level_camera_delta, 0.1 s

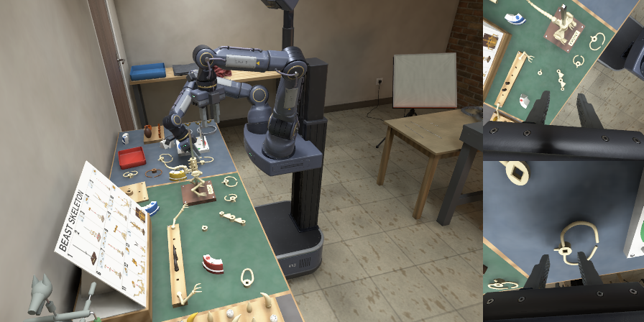R -257 801 1411, 45 89 3, -5 -1 100, 44. L -130 456 1051, 0 100 -1, 76 1 65, 42. Base. Camera 849, -2 51 86, 100 5 0

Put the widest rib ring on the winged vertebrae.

R512522499 L500500500 B500500500
